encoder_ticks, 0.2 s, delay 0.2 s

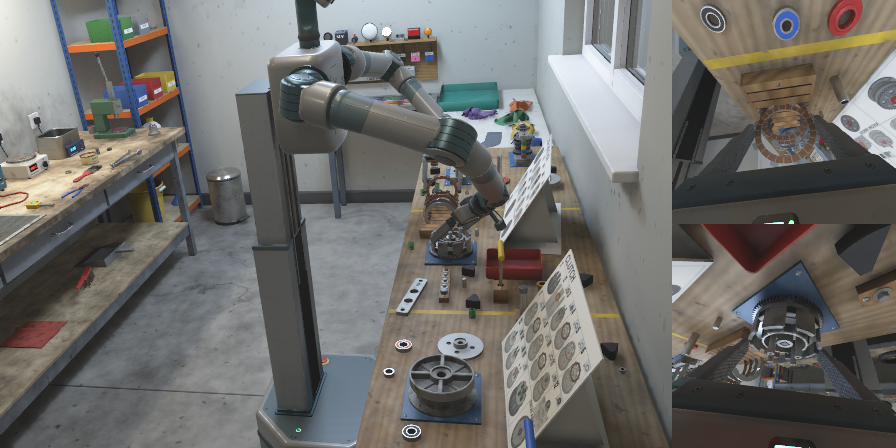R joints 79 20 -126 86 -38 45 73, 448 0 78, -51 49 -71, -69 -72 1, 128. L joints 54 74 -96 110 122 -37 92, 408 296 110, 0 -71 -71, 100 0 -1, 110. Torso joints 917. Base. Camera 544 -1889 953, -22 89 -40, 98 20 -10
2947,2273,609,3022,1617,2566,2876,128,2662,2894,958,3294,3437,1627,3091,110,917,0,0,2048

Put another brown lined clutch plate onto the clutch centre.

2968,2280,607,3049,1614,2561,2885,128,2689,2918,955,3343,3350,1637,3112,99,918,0,0,2048
